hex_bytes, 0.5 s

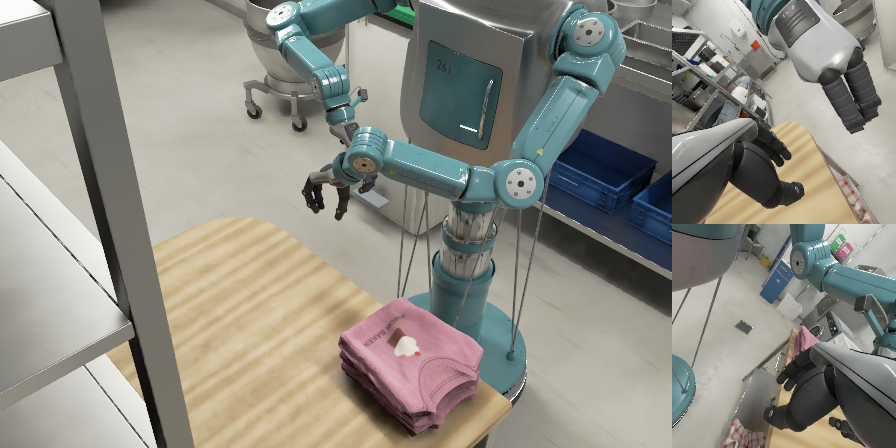R 55 875 1258, 0 100 0, 50 0 -87, 34, tips 15 22 125, 21 72 126, 4 72 126. L -13 875 1151, 0 100 0, 79 0 -62, 35, tips 15 -22 124, 21 -72 126, 4 -72 125. Base. Camera 1848, 0 62 78, 100 0 0

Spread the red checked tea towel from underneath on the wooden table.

800800800800800800A48800800800800800800800800800800800800800800800A398008008008008008008008008005A64227FF
